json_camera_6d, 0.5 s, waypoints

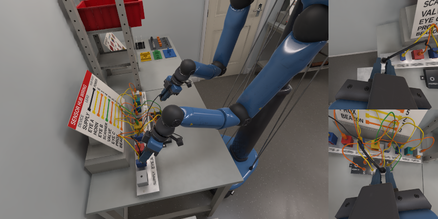R -6 -69 879, -53 58 62, -40 -82 42, 16. L -81 189 627, -48 75 45, 9 -47 88, 16. Base. Camera 814, -7 -70 -71
{"right": {"position": [-0.006, -0.069, 0.879], "rotation": [-0.752, 0.026, -0.659, -0.398, -0.815, 0.421], "gripper": 0.016}, "left": {"position": [-0.081, 0.189, 0.627], "rotation": [-0.870, -0.465, -0.163, 0.088, -0.472, 0.877], "gripper": 0.016}, "base": [0.000, 0.000, 0.000]}

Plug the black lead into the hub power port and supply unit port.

{"right": {"position": [0.015, 0.045, 0.851], "rotation": [-0.824, -0.191, -0.533, -0.240, -0.735, 0.634], "gripper": 0.000}, "left": {"position": [-0.077, 0.220, 0.654], "rotation": [-0.858, -0.332, -0.391, -0.096, -0.645, 0.758], "gripper": 0.000}, "base": [0.000, 0.000, 0.000]}
